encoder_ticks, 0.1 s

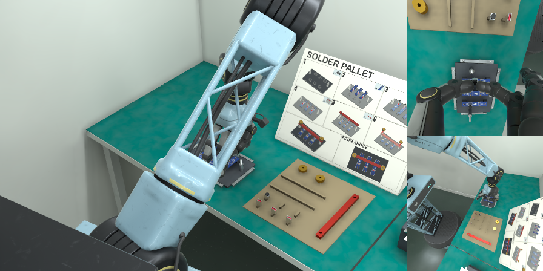R joints 16 49 40 102 -39 48 -124, 697 149 74, -7 0 -100, -97 22 7, 3, tips 0 -15 158, 30 103 172, 0 12 160, -30 103 172. Torso joints 497. Camera -319 -404 1022, 67 43 -61, 50 -86 -6
2228,2609,2498,3208,1603,2589,636,3,0,-15,158,30,103,172,0,12,160,-30,103,172,497

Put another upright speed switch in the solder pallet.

2194,2633,2488,3181,1596,2585,655,0,0,-12,156,30,103,172,0,7,157,-30,103,172,497
